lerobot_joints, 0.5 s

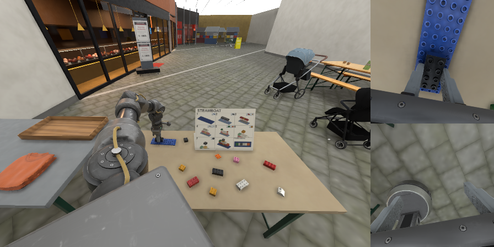R joints 106 52 -121 106 -70 5 142, 487 -399 162, 0 0 -100, 0 -100 0, 110. L joints 81 78 -122 55 -54 20 37, 321 774 34, -1 0 -100, -61 -79 1, 31. Torso joints 752. Base. Head 56 36. Camera 99 73 693, 45 67 -59, 83 -55 0
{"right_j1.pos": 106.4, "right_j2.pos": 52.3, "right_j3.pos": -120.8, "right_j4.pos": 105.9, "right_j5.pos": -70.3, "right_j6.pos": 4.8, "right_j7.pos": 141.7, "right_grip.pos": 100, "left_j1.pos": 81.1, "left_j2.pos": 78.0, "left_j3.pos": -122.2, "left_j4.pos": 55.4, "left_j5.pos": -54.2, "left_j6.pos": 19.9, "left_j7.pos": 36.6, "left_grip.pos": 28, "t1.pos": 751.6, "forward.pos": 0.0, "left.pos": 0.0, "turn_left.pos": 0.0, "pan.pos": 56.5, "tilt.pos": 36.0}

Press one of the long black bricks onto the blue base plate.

{"right_j1.pos": 106.4, "right_j2.pos": 52.2, "right_j3.pos": -120.8, "right_j4.pos": 105.9, "right_j5.pos": -70.4, "right_j6.pos": 4.9, "right_j7.pos": 141.8, "right_grip.pos": 100, "left_j1.pos": 79.5, "left_j2.pos": 77.3, "left_j3.pos": -122.2, "left_j4.pos": 54.6, "left_j5.pos": -52.7, "left_j6.pos": 20.8, "left_j7.pos": 37.2, "left_grip.pos": 20, "t1.pos": 751.5, "forward.pos": -0.1, "left.pos": 0.0, "turn_left.pos": 0.0, "pan.pos": 56.5, "tilt.pos": 36.0}
